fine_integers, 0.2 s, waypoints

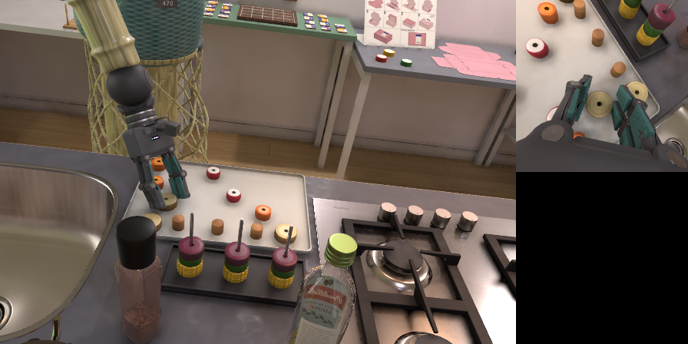R 798 -197 34, 55 15 -82, 27 -96 0, 45. Base. Camera 1476 -419 592, -70 44 -56, 46 88 11
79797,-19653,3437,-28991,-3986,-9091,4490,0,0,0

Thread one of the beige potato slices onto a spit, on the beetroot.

80420,-19794,4503,-28988,-3994,-9098,4284,-16,0,2
